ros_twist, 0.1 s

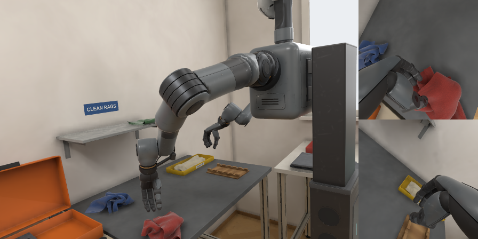R 475 -89 183, 10 0 -99, 99 8 10, 22, tips 17 27 124, 25 66 125, 6 66 125, -14 66 121. L 368 397 79, -42 20 -89, -79 40 46, 36, tips 17 -21 123, 26 -73 125, 6 -73 125, -15 -73 121. Base. Camera -297 928 502, 69 -71 -13, -72 -69 -8

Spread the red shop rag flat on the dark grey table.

right_twist: {linear: {x: 0.000, y: 0.000, z: 0.000}, angular: {x: 0.00, y: 0.00, z: 0.00}}
right_gripper: {position: 0.022}
right_thumb: {thumb_x: 0.000, thumb_y: 0.000, thumb_z: 0.000}
right_index: {index_x: 0.000, index_y: 0.000, index_z: 0.000}
right_middle: {middle_x: 0.000, middle_y: 0.000, middle_z: 0.000}
right_ring: {ring_x: 0.000, ring_y: 0.000, ring_z: 0.000}
left_twist: {linear: {x: -0.015, y: 0.007, z: 0.003}, angular: {x: -0.20, y: -0.33, z: 0.17}}
left_gripper: {position: 0.035}
left_thumb: {thumb_x: 0.000, thumb_y: 0.000, thumb_z: 0.000}
left_index: {index_x: 0.000, index_y: 0.000, index_z: 0.000}
left_middle: {middle_x: 0.000, middle_y: 0.000, middle_z: 0.000}
left_ring: {ring_x: 0.000, ring_y: 0.000, ring_z: 0.000}
cmd_vel: {linear: {x: 0.000, y: 0.000}, angular: {z: 0.00}}
